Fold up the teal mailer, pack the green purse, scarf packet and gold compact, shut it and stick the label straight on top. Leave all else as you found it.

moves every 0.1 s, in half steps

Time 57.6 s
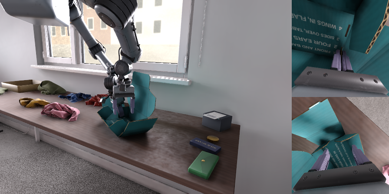C513 R477569449501600501405501470072e480468382 L467592506525595516446500584007e415495562

R495512480498470501500e504490491
R495524477500476500500
R497520483500484500500
R498508492
hold
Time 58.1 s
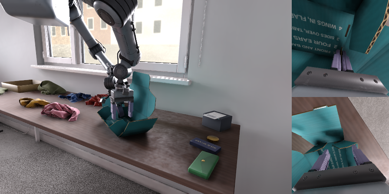C513 R476573444500600500412500452072e480467380 L467592506525595516446500584007e415495562

hold
hold
hold
R498502501
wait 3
R500514500 L497506499500500500490
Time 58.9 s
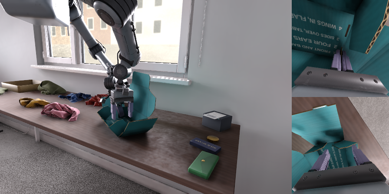C513 R476573445500600500412500453072e480467380 L467592506525595516446500584007e415495562

R501528502 L497508499501500497500
R508522505
R518510510
R525502513500500500497
R525502513
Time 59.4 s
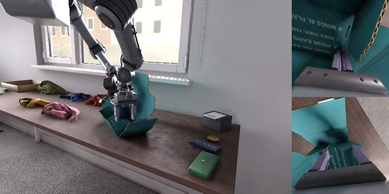C513 R480577447500600500412500452072e480469383 L467593506527595517446500584006e415495562

R525504513
R525506513
R525506513
R523508514
R518512515
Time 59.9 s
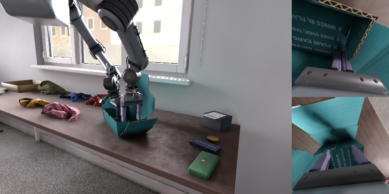C513 R486578450500600500412500453069e481469388 L467593506527595517446500584006e415495562

R512514516 L497506499500500500512
R505512509
R500510504500500500503
hold
R498510501
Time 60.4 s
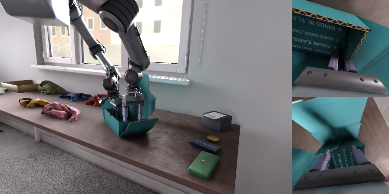C513 R488579453500600500412500452069e481470391 L466593505527595517446500584018e415495562

hold
L498492501
L487458494499500503500
L477422489499500503520e467508511
L471406494495502503500e452512510
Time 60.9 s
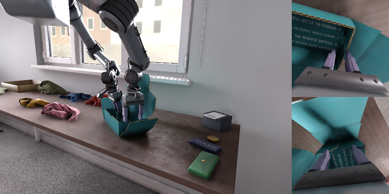C513 R488579453501600500412500452071e481470391 L463582503526595515447501585038e412496563

L472404508487504506500e441514511
L471414532479510511500e443496533
L466428551470512516500
L458452573468510513500
L452478581468508506500
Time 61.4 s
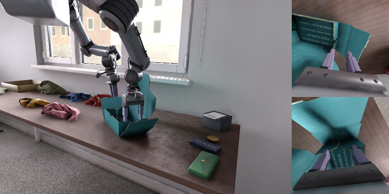C513 R488579453501600500412500452071e481470391 L454563516517598490453517587038e395490577

L451498584469504500500
L454508585473502498500
L454510585475502497500
L456510581476502496500
L473506552483500496500
